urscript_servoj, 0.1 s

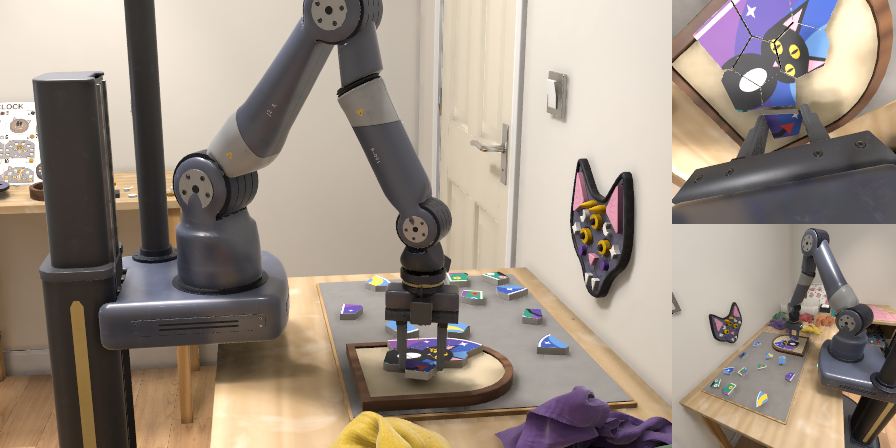R joints 32 45 107 0 28 -106, 370 -196 57, 0 0 -100, 96 -28 0, 47. Torso joints 537. Base. Camera 89 -1400 611, 12 96 -26, 99 -13 -1
servoj([0.5665, 0.7857, 1.8684, 0.0041, 0.4899, -1.8573])
rq_move(146)
set_torso([0.537])
set_base([0.000, 0.000, 0.0000])

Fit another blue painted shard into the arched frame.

servoj([0.5637, 0.8008, 1.8675, 0.0040, 0.4752, -1.8542])
rq_move(157)
set_base([0.000, 0.000, 0.0001])
